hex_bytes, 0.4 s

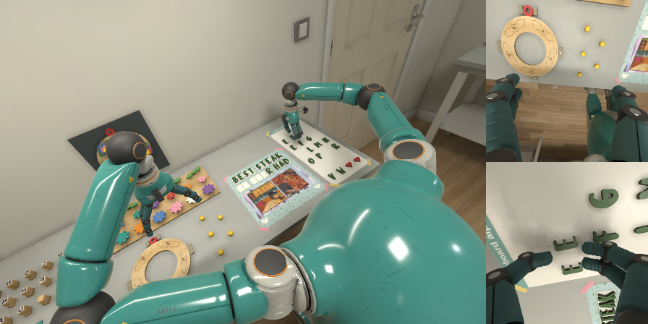R 124 698 865, 1 100 -1, 36 -1 -93, 36, tips 0 -27 129, 12 26 130, -12 26 131. L -274 482 332, 1 100 0, 83 -1 56, 126, tips 0 75 145, 12 -74 147, -12 -74 147. Base. Camera 717, -12 69 71, 99 17 0

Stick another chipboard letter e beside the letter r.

7F47F88998028007E4B52800800800800800800800800800800800800800800800000800800800800800800800800800800800800
